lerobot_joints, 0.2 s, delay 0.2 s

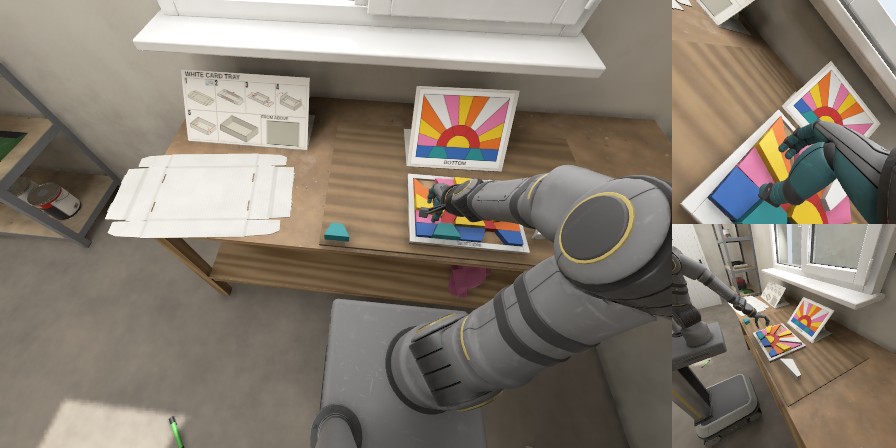R joints 62 12 51 137 25 -1 -41, 433 -47 87, 0 -1 -100, 100 1 0, 46, tips 13 10 104, 18 68 105, 3 68 105. Torso joints 475. Base. Camera 7 165 691, 51 5 -86, 10 -100 0
{"j1.pos": 62.4, "j2.pos": 12.1, "j3.pos": 51.1, "j4.pos": 137.4, "j5.pos": 24.6, "j6.pos": -1.1, "j7.pos": -40.6, "grip.pos": 57, "thumb_x.pos": 12.7, "thumb_y.pos": 10.0, "thumb_z.pos": 104.4, "index_x.pos": 17.8, "index_y.pos": 68.3, "index_z.pos": 105.1, "middle_x.pos": 3.3, "middle_y.pos": 68.3, "middle_z.pos": 105.1, "t1.pos": 475.2, "forward.pos": 0.0, "left.pos": 0.0, "turn_left.pos": 0.0}

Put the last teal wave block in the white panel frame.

{"j1.pos": 11.3, "j2.pos": 5.3, "j3.pos": 21.6, "j4.pos": 140.7, "j5.pos": 73.6, "j6.pos": -7.7, "j7.pos": -66.8, "grip.pos": 56, "thumb_x.pos": 12.8, "thumb_y.pos": 10.1, "thumb_z.pos": 104.4, "index_x.pos": 17.8, "index_y.pos": 68.4, "index_z.pos": 105.1, "middle_x.pos": 3.3, "middle_y.pos": 68.1, "middle_z.pos": 105.1, "t1.pos": 475.2, "forward.pos": 0.0, "left.pos": -0.1, "turn_left.pos": 0.0}
